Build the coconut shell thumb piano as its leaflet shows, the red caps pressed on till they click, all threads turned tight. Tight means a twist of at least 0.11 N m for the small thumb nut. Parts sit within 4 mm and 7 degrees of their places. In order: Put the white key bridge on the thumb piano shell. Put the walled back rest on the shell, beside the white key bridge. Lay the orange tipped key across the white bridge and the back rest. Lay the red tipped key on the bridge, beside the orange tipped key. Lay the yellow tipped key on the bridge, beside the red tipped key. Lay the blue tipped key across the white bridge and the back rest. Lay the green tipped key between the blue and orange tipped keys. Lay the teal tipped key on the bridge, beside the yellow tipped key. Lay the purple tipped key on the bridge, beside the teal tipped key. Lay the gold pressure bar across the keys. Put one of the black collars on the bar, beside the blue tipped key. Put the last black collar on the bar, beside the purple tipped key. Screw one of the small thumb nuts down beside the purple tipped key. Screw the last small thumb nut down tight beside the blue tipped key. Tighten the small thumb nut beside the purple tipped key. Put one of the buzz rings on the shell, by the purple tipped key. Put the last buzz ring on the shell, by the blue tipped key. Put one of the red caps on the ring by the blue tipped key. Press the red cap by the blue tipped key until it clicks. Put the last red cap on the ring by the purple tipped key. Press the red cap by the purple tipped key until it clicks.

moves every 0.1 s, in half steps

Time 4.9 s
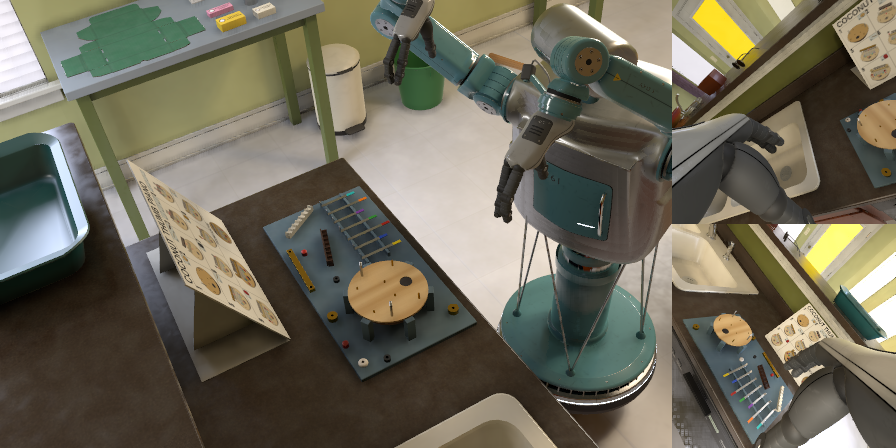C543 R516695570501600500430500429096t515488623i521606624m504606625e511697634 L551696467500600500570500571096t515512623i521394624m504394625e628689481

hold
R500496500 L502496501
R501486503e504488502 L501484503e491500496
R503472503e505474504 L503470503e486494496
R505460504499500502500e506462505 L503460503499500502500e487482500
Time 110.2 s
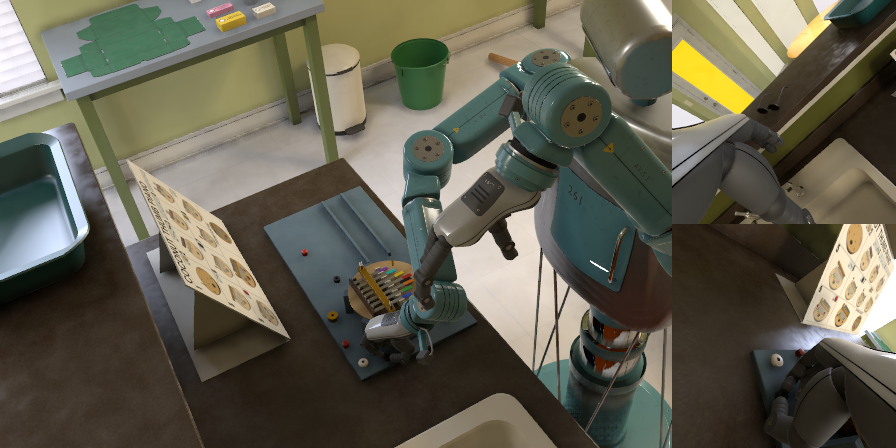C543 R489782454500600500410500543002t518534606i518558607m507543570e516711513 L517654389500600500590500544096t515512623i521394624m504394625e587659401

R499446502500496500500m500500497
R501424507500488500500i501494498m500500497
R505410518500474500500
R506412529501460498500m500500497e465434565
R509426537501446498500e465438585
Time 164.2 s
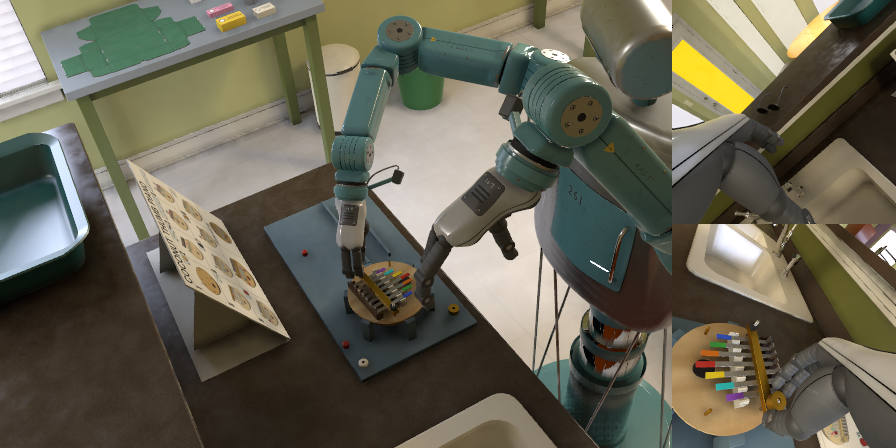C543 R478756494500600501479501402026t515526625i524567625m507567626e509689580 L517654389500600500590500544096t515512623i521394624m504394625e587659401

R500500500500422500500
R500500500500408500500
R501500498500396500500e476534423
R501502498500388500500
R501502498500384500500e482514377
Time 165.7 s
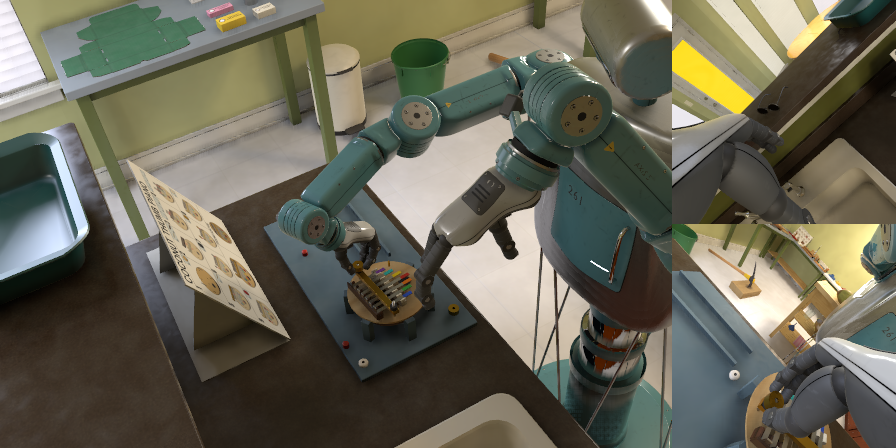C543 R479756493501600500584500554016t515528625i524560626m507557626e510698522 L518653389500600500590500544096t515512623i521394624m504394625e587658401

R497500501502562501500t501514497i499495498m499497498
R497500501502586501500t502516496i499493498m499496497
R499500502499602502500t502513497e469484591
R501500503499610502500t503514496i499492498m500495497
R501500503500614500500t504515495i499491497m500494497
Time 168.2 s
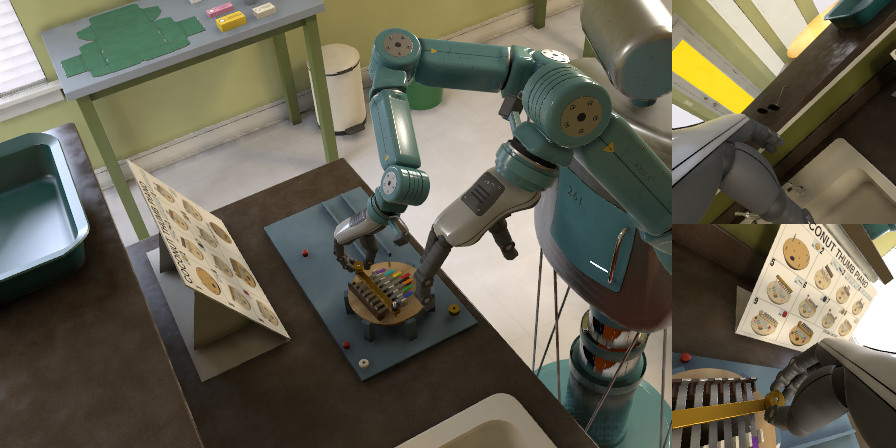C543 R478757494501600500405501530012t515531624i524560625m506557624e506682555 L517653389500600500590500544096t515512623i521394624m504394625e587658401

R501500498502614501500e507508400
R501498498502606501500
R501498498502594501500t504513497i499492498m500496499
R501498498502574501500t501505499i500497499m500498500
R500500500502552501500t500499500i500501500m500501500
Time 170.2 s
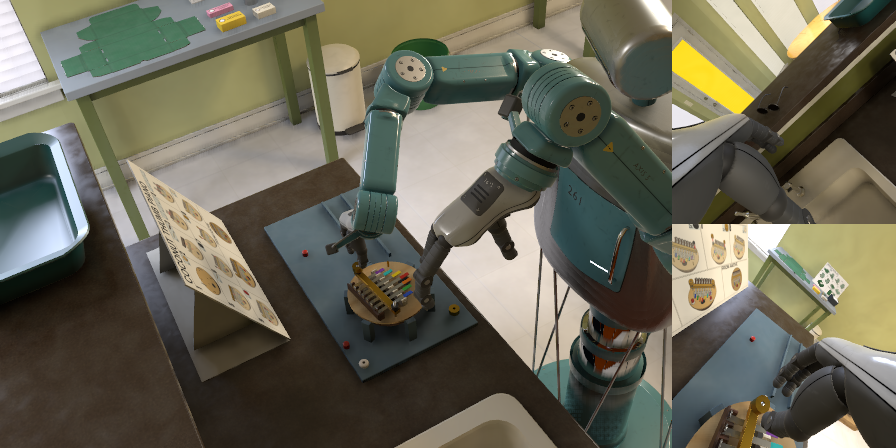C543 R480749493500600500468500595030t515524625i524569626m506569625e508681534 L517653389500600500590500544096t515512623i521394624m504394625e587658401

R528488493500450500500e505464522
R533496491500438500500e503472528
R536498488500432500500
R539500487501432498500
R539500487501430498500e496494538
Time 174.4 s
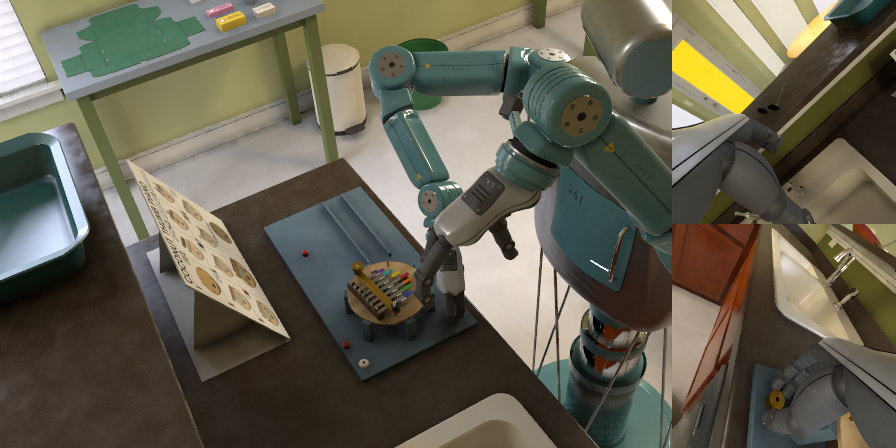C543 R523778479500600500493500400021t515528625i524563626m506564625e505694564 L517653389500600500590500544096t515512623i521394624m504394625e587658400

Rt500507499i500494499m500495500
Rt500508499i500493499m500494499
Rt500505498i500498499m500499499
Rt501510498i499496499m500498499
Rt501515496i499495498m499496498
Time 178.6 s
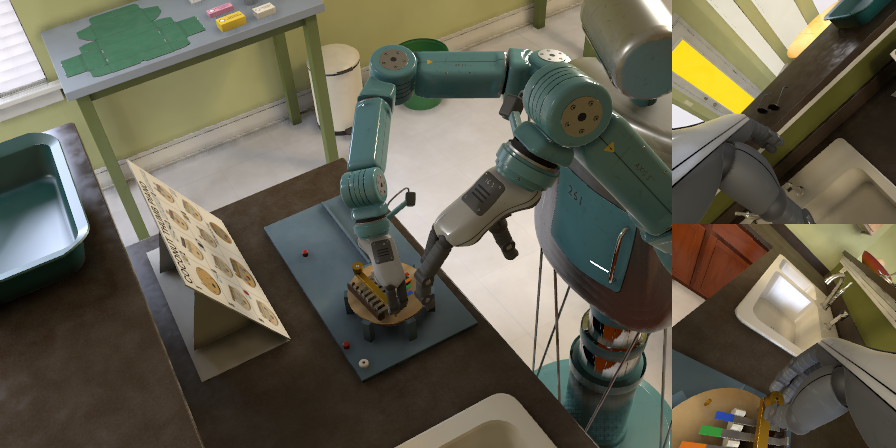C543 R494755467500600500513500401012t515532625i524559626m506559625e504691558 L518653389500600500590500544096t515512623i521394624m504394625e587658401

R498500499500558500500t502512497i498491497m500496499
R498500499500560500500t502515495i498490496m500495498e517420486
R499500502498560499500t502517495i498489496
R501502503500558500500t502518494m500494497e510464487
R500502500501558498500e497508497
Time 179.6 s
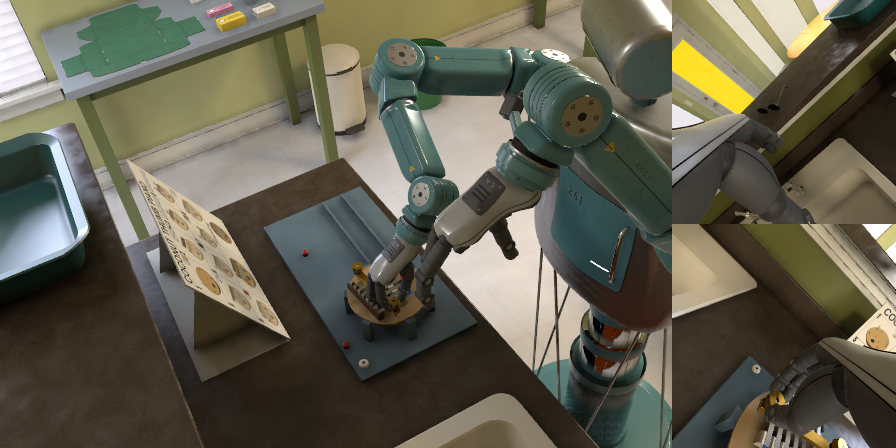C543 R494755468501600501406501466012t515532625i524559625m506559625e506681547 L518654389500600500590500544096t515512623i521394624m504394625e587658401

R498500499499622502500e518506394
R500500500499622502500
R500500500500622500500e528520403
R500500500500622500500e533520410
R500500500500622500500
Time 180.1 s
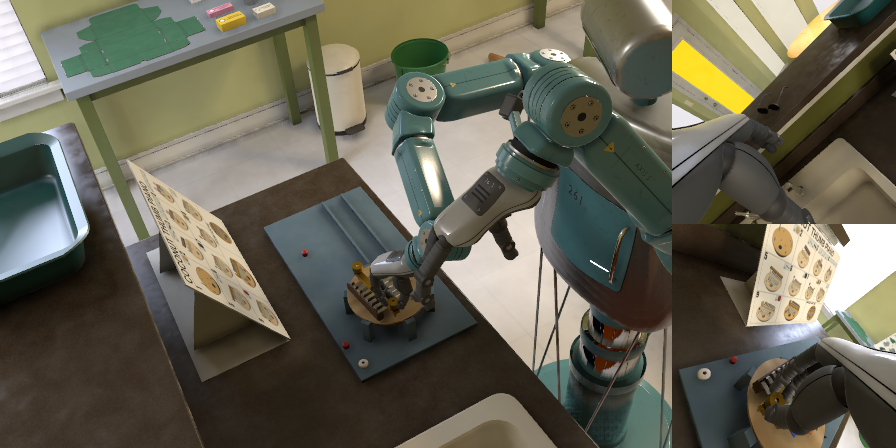C543 R494755467500600500427500569012t515532625i524559625m506559625e512685521 L517653389500600500590500544096t515512623i521394624m504394625e587658400

R500500500500620500500
R500500500500614500500e527560442
R502500501500604500500t503516495i498490497m500495498e530540450
R502502501500582500500t501507498i499496499m500497499e531516457
R500500500500558500500t500499500i500501500m500501500
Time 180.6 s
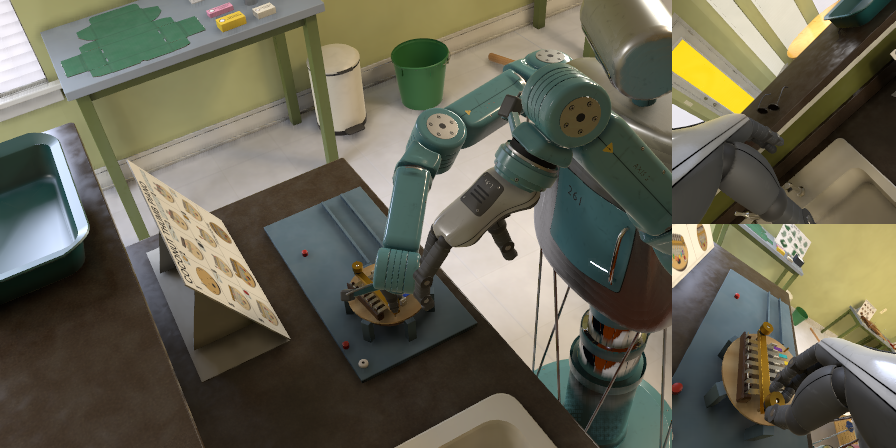C543 R494755467500600501509499600013t514531625i524559626m506559625e520695506 L517653389500600500590500544096t515512623i521394624m504394625e587658401

R500500500500532500500t500499500
R500500500500512500500t500499500i500502500m500502500
Rt500498500i500502500m500502500
Rt501496500i500504500m500504500
Rt501495499i499507499m500506500
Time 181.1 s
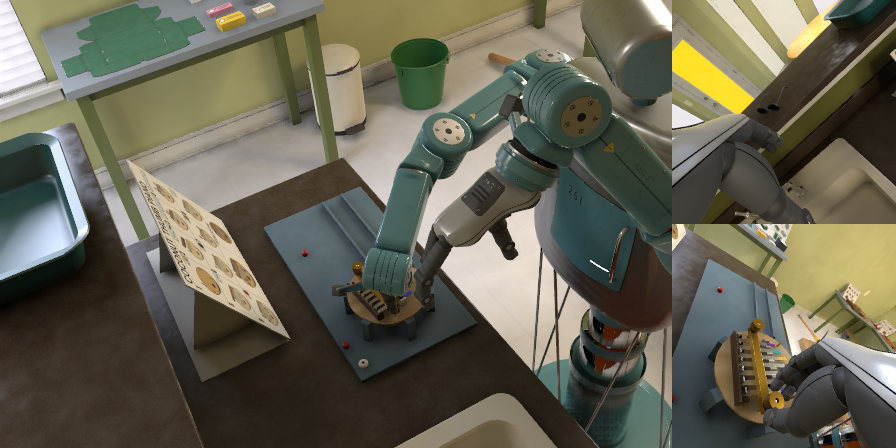C543 R495755467500600501519499598021t514527625i524564626m506563625e522696504 L517654389500600500590500544096t515512623i521394624m504394625e587658400

Rt501497499i499505499
Rt500499500i500503500
Rt500501500
R500502500498494499500
R500504500498478499500
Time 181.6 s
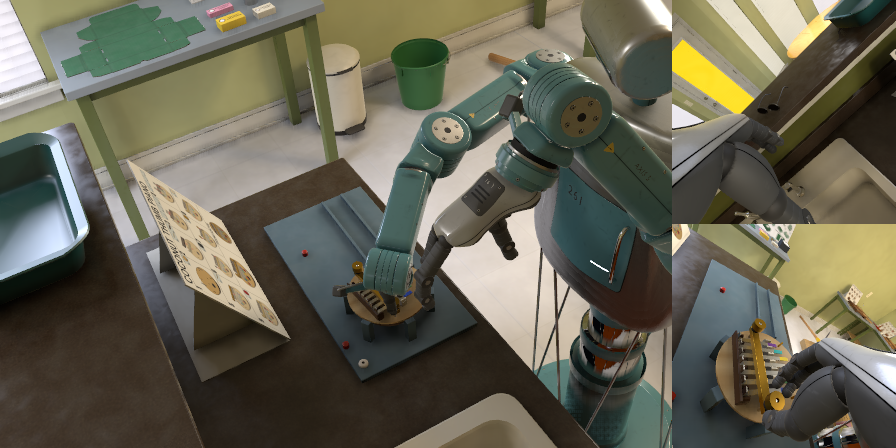C543 R494756467500600500515500599026t515526624i524568625m506567625e521696504 L517654389500600500590500544096t515512623i521394624m504394625e587658400

R498504499498458499500e481496522
R498504499500432500500e472502538
R501502498500410500500
R500498500499396502500e469456556
R499498502499388502500
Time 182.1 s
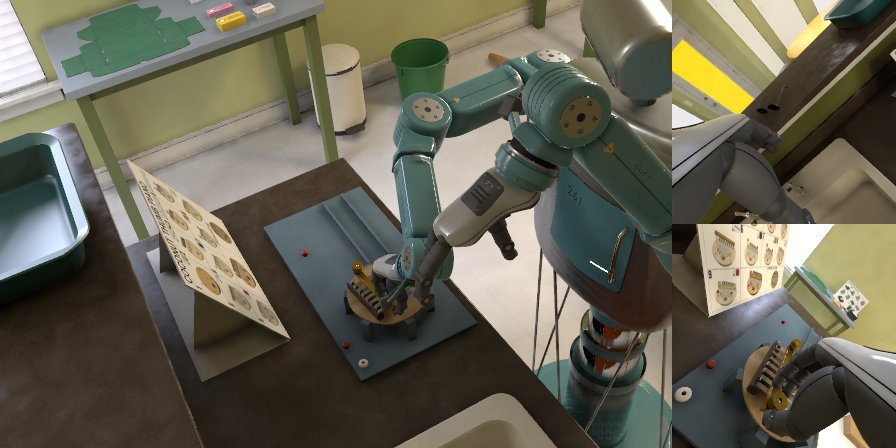C543 R494756467500600499444500583026t515526624i524568625m506567625e515692514 L517654389500600500590500544096t515512623i521394624m504394625e587658401

R501500503500384500500
R502502501501382498500
R500500500501382498500
R500500500500384500500
R502500501500384500500e480488601
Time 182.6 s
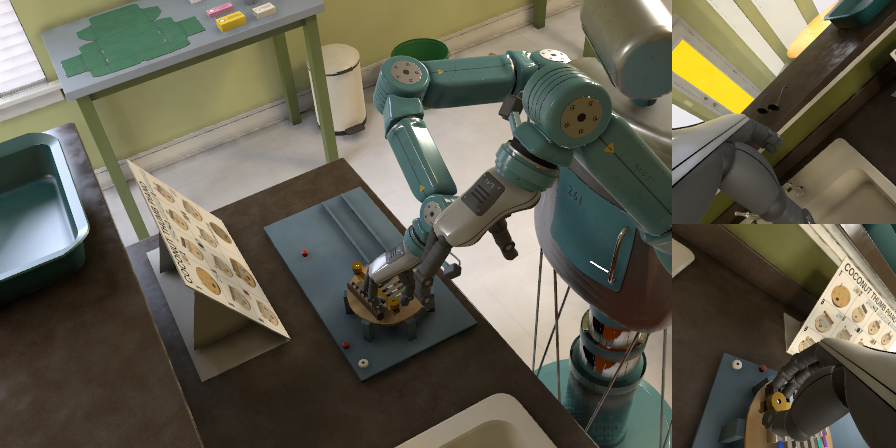C543 R494756467500600500400500491026t515526624i524568625m506567625e507685536 L517654389500600500590500544096t515512623i521394624m504394625e587658401

R502500501500384500500
R502500501499382497500e494500599
R499502502499390497500
R497500501498408499500
R498500499498424499500e504500530
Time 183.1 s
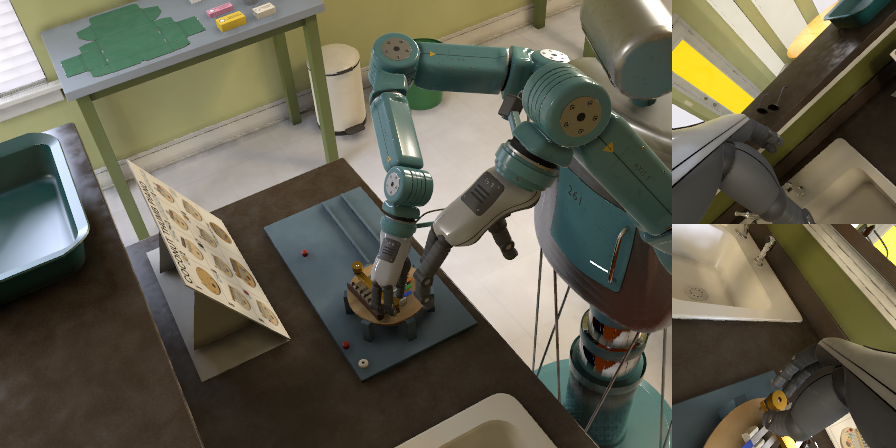C543 R494756468500600500450500413026t515526624i524568625m506567625e505684557 L517654389500600500590500544096t515512623i521394624m504394625e587659401

R498500499498432499500
R496500498498434499500
R496500498500434500500e492550507
R498500499500434500500e490580507
R500500500500428500500e493592492
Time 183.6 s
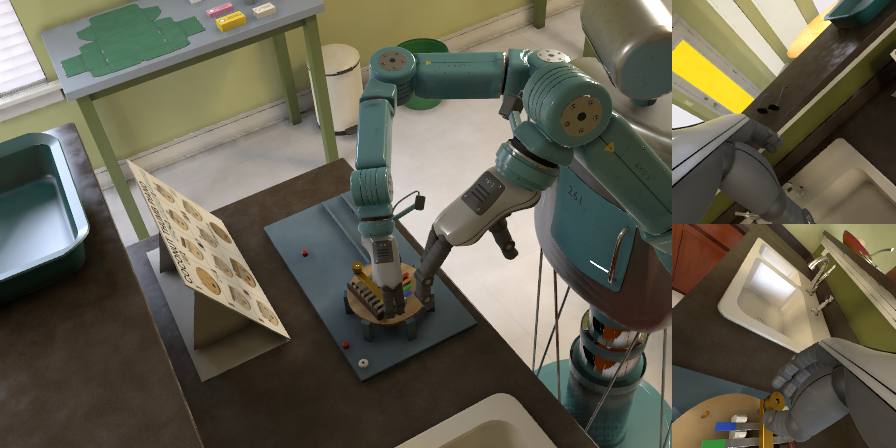C543 R494756467501600500508500400026t515526624i524568625m506567625e504693560 L517654389500600500590500544096t515512623i521394624m504394625e587658401

R499502502500414500500e496588465
R500502500499402502500
R501502498499392502500
R501500498501386503500t500502500i500497500m500498500
R501500498502390501500t500504500i500495500m500496500
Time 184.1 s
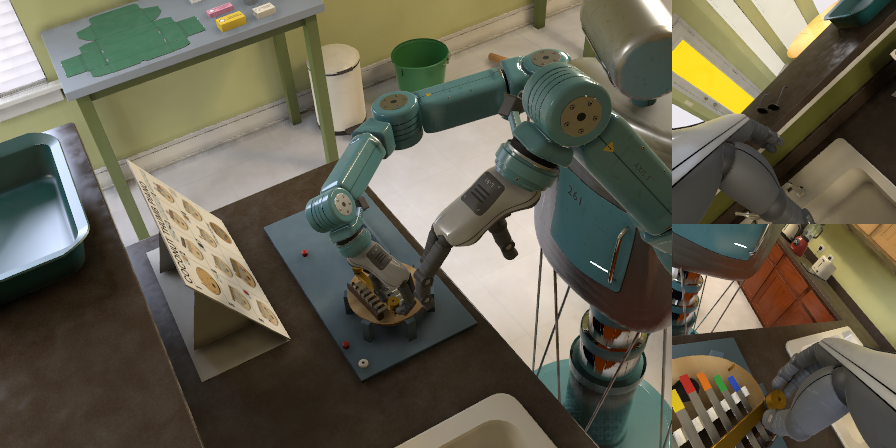C543 R494756467501600499584499446024t515527624i524566626m506566625e505707542 L517654389500600500590500544096t515512623i521394624m504394625e587658401

R501500498502402501500t500504500i500494500m500496500
R501498498501424503500t500504500i500494500m500495500
R500498500503450503500t500504500i500494500m500495500
R497500501503488503500t500499500i500496500m500495500
R498500499503524503500i499500500m500495500e487494532
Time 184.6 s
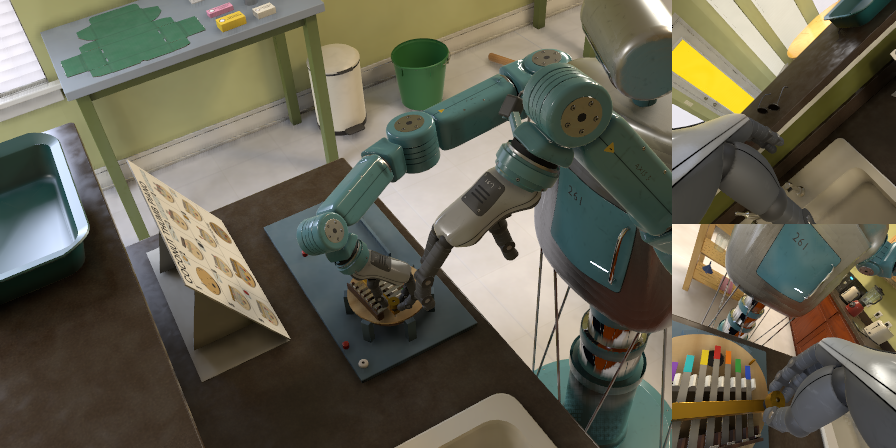C543 R495756467502600499599498486016t515529625i525560626m506559625e511706522 L517654389500600500590500544096t515512623i521394624m504394625e587658401

R497500501501558503500m500495500
R497500501501580503500t501508498i499495498m500499499
R497500501502598501500t501513497i499491498m500497498e473506615
R497500501500608500500t502518495i499489497m500494496
R499500502498610499500m500493496e490486612
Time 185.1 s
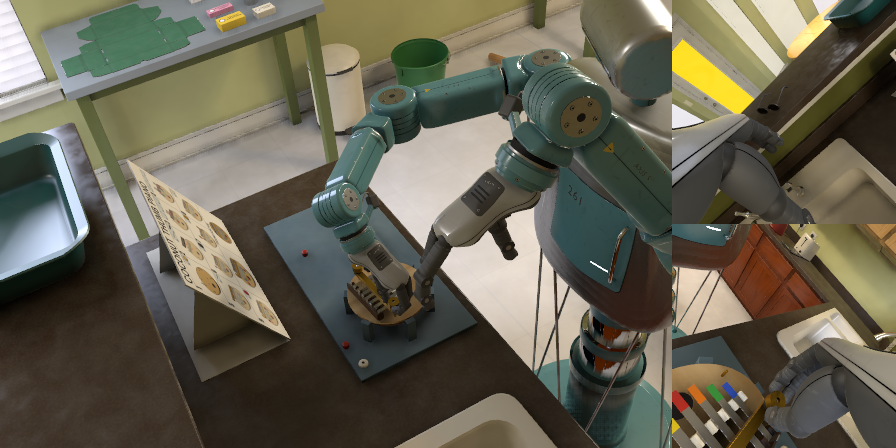C543 R494756467500600500559500420013t514531624i525559626m506558625e504707547 L517654389500600500590500544096t515512623i521394624m504394625e587658401

R499500502498608499500
R499500502498598499500
R499500502498586499500m499493497
R502500501500582500500
R502500501500582500500
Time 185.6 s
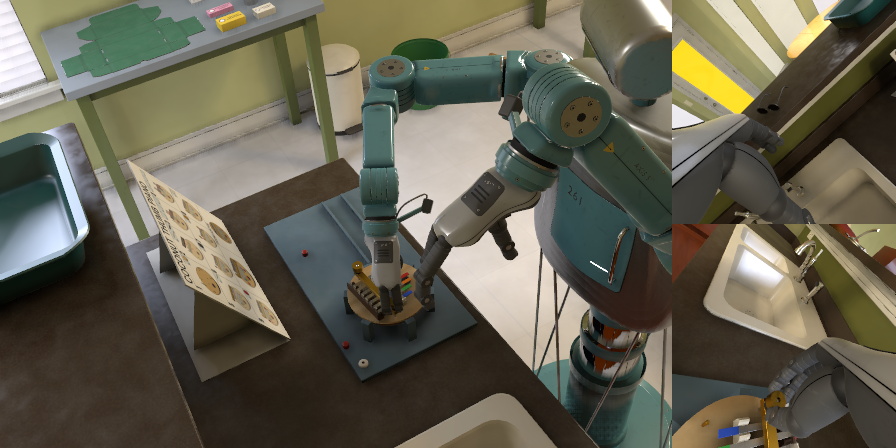C543 R494756467501600501481501402012t513531624i525559626m506558625e504699562 L517654389500600500590500544096t515512623i521394624m504394625e587658401

R502500501499582502500t505515495
R500500500499588502500
R501498498499598502500
R501498498499604502500
R502498496499610502500i497490496
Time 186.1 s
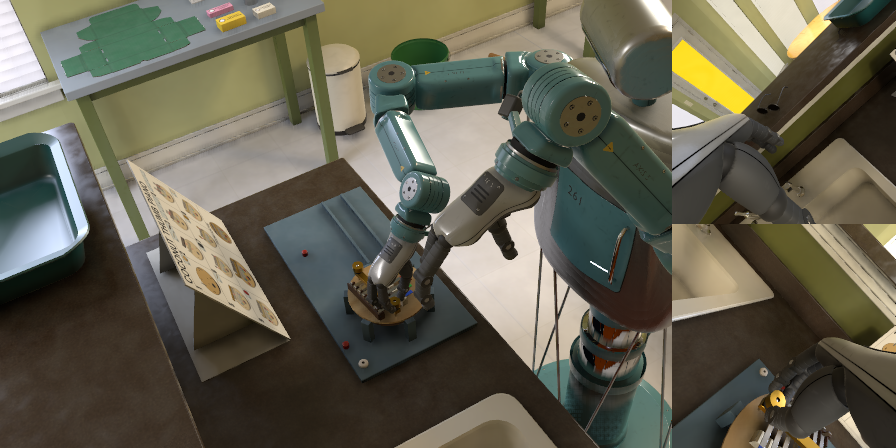C543 R494756468502600500413501450012t514531624i525559626m506558625e504698555 L517654389500600500590500544096t515512623i521394624m504394625e587658401

R500498496499612502500e506502401
R500498496501612503500
R499498497502612501500e521496393
R501500498502612501500t504516496m500495498e529472394
R501498498502612501500e536458398
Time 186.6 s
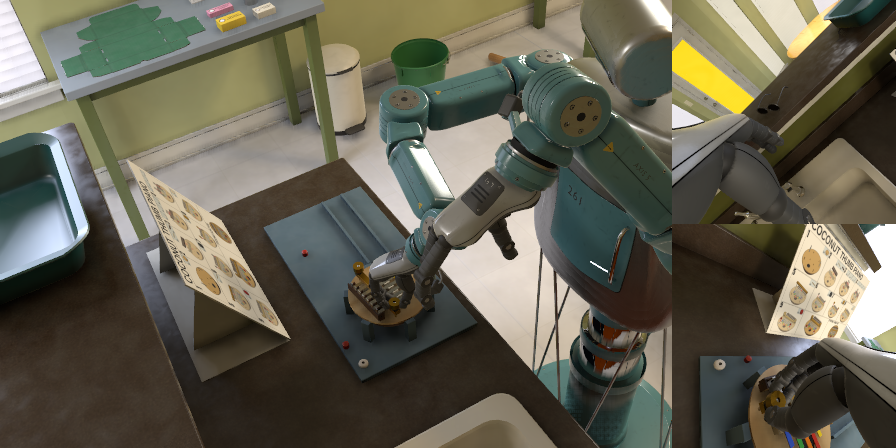C543 R494756468502600499412502547013t515530624i524559626m506558625e507697530 L517654389500600500590500544096t515512623i521394624m504394625e587659401

R499498497503612503500e543462407
R499498497501610503500e542480418
R497498497501602503500
R496498498501586503500t503510498i499493498m500497499
R498498499501564503500t500502500i500499500m500499500
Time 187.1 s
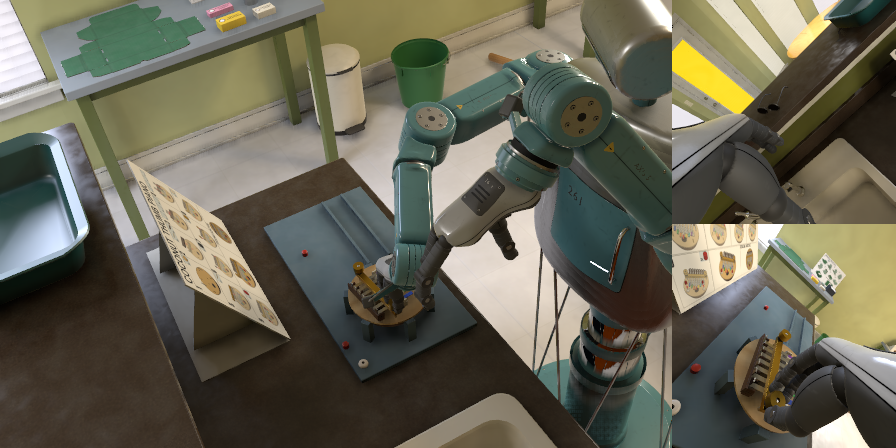C543 R495756467501600499480501598013t515530625i525559626m506558625e516695511 L517654389500600500590500544096t515512623i521394624m504394625e587659401

R498498499501542503500t500499500i500501500m500501500
Rt500499500i500502500m500501500
R496500498500506500500t501498499m500502499
Rt501498499i500502499m500502499
Rt501495500i499507500m500507500
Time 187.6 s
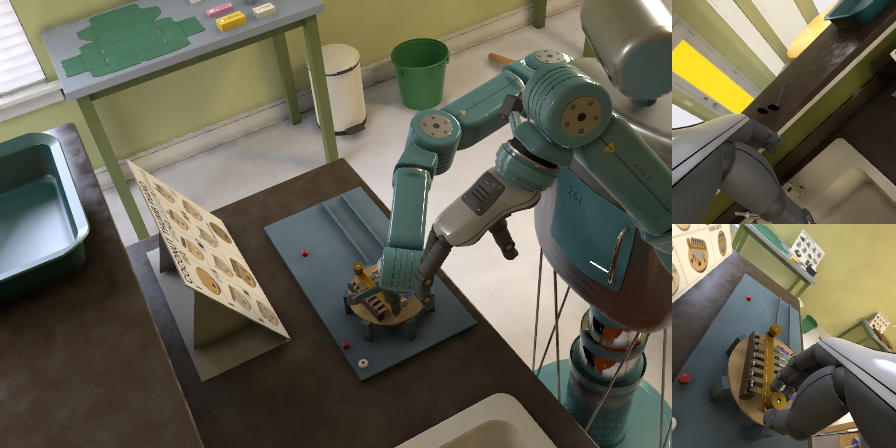C543 R494756467501600499493501600019t514527624i525562625m506562625e518697508 L517654389500600500590500544096t515512623i521394624m504394625e587658401

R500500500t501496500i499506500m500508500
Rt500499500m500505500
R502500501501486503500t500501500
R503500499501470503500t500502500
R501498498501446503500
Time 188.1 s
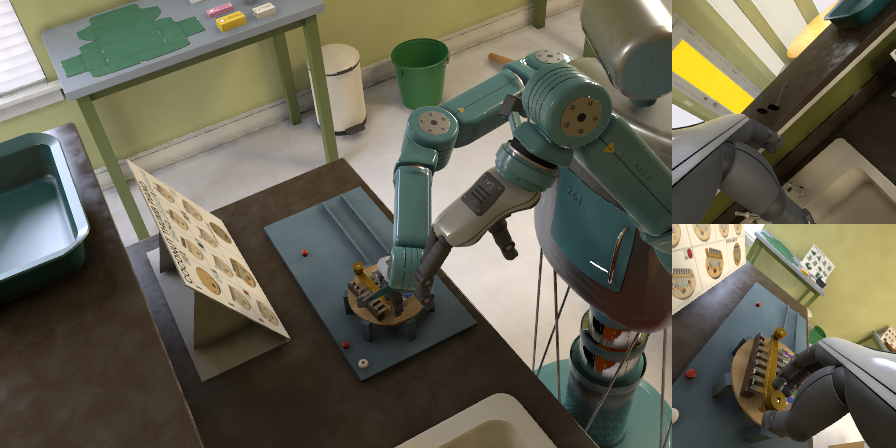C543 R495756467500600500478500598027t515526624i524567626m506568625e517696510 L517654389500600500590500544096t515512623i521394624m504394625e587658401

R499498497500426500500
R500500500500408500500
R499500502500396500500
R499500502500390500500
R500500500501388498500e473468578
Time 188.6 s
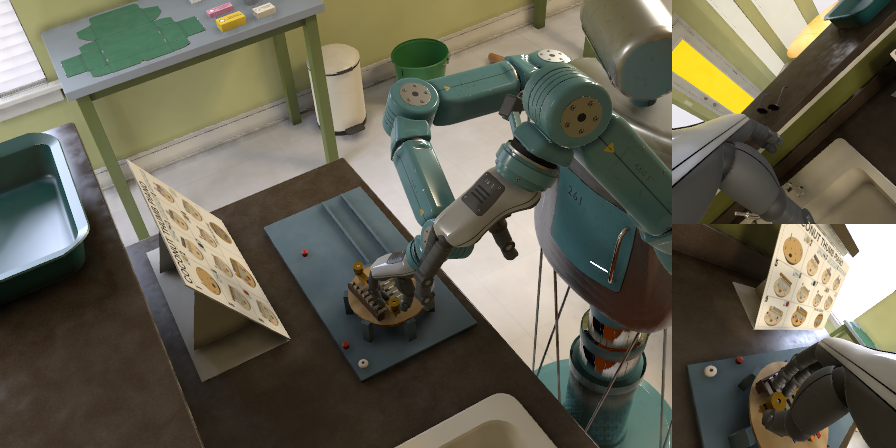C543 R494756467499600500410500544026t515526624i524567626m506568625e510689524 L517654389500600500590500544096t515512623i521394624m504394625e587659401

R502500501503388499500
R502498501500390500500e479476592
R500500500500390500500
R500500500501390498500
R499502502501392498500e492500589
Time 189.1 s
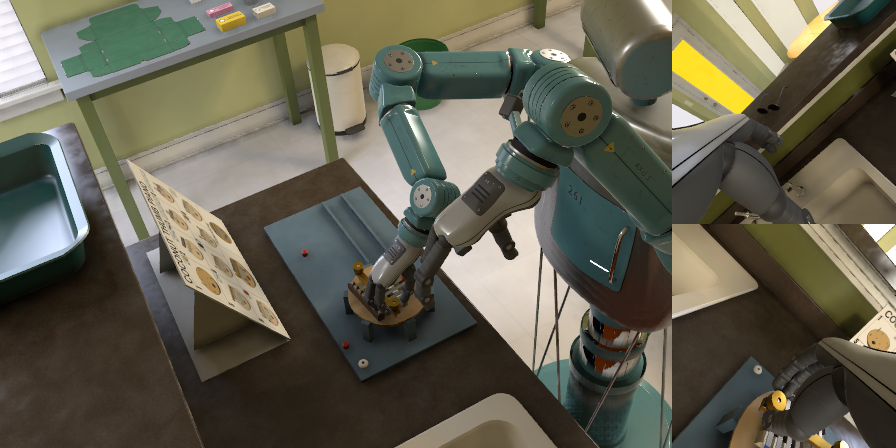C543 R495756467500600501415500447026t515526624i524567626m506568625e505685547 L517654389500600500590500544096t515512623i521394624m504394625e587658400

R499500502501396498500
R500500500501406498500
R498500499499420497500
R496500498499430497500
R496500498498434499500
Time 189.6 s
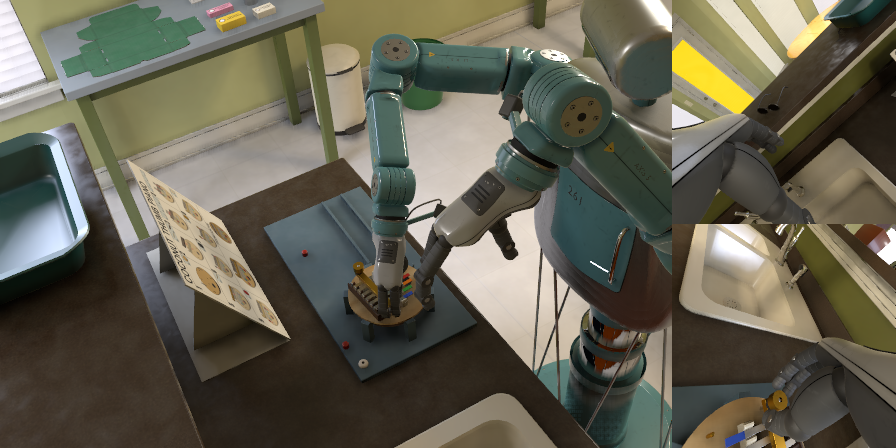C543 R495756467500600501476501403026t515526624i524567626m506568625e505686559 L517653389500600500590500544096t515512623i521394624m504394625e587658401

R496500498500432500500e494546508
R498500499500430500500e492572498
R500500500500426500500e493584486
R499502502500414500500
R500502500500400500500
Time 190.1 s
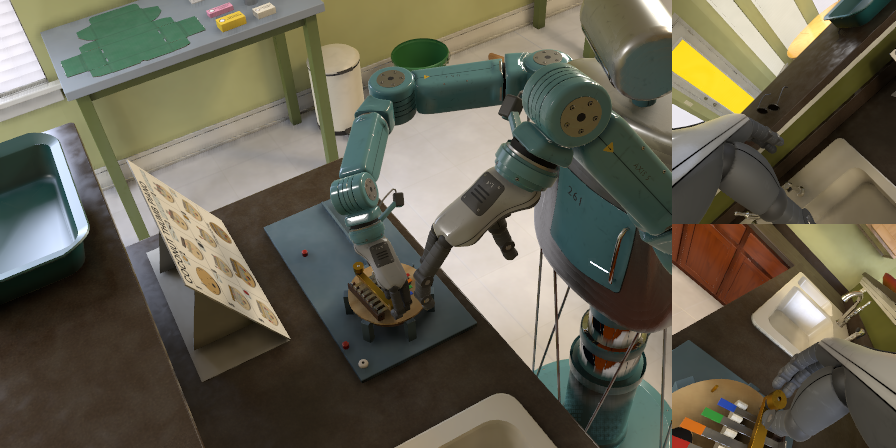C543 R494756467500600500544500410026t515526624i524567626m506568625e504702556 L517654389500600500590500544096t515512623i521394624m504394625e587659401

R499500497500390500500
R501500498502388501500t500502500i500496499m500498500
R501500498502396501500t500504500i500494499m500496500
R501500498502408501500i500495500m500496500
R500500500501430503500t500504500i500496500m500496500
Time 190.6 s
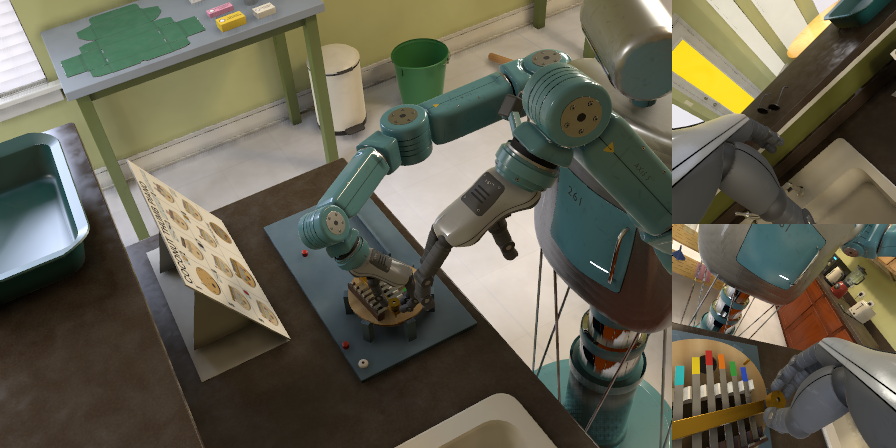C543 R495756467501600499598498479019t515529624i524562625m506564625e508706528 L517654389500600500590500544096t515512623i521394624m504394625e587659401

R500498500503454503500t500501500i500496500m500496500
R500500500503490503500t500499500i500495500m500496500
R498500499503524503500i500499500m500496500e487492527
R497500501503556503500i500501500m500496500
R497500501501580503500m500498500
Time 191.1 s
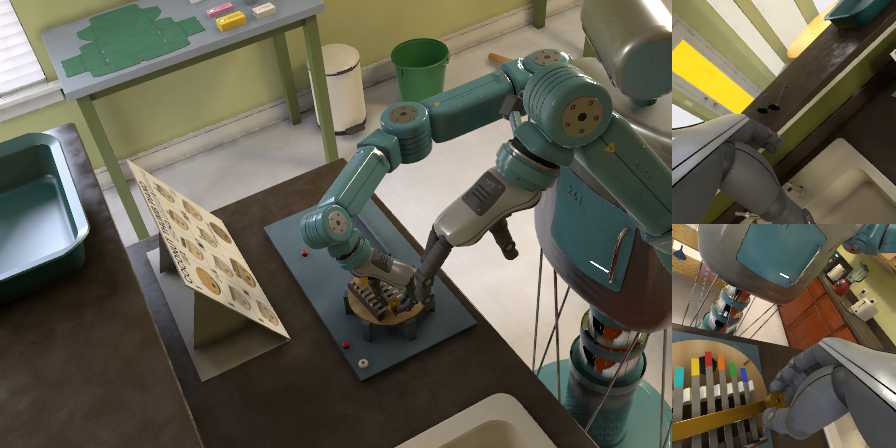C543 R495756467500600500594500465017t516528624i524561626m506559625e508705528 L518653389500600500590500544096t515512623i521394624m504394625e587658401

R497500501499598502500t500507499i499495499m500498499
R497500503500608500500t501512497i499492498m500496498e480494623
R497500503498614499500t501516495i498490497m500493496
R499500502497612501500e497462596
R499500502497598501500t503515496i498490497m499492497
